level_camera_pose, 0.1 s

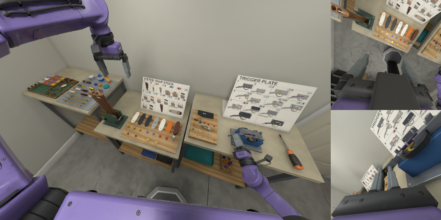R 408 587 290, 2 0 100, 74 68 -2, 14. L -215 272 440, 0 100 0, 100 0 -9, 94. Base. Camera 1529, 0 77 64, 100 0 0
R602647323502500600574568498014 L446568360500600500600500491094 B500500500

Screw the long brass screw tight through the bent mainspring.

R602647323502500600599515498014
